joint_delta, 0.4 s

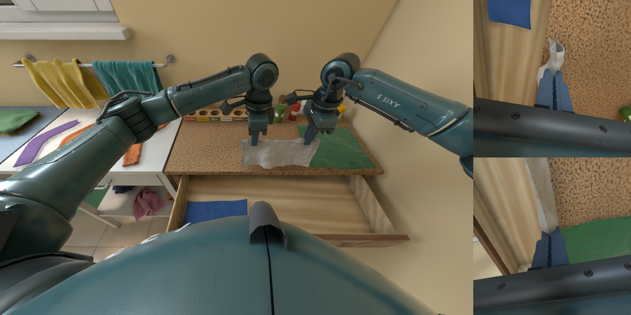R joints 81 35 -76 91 -98 99 -44, 503 -161 922, 1 1 -100, 99 14 1, 2. L joints 78 12 -72 84 76 -103 -14, 477 6 920, 0 -1 -100, 99 13 0, 2. Torso joints 348. Base. Camera 106 11 1272, 64 9 -76, 14 -99 0

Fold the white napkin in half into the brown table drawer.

R460547490589482473538499 L469515469575489520561499 B500500500
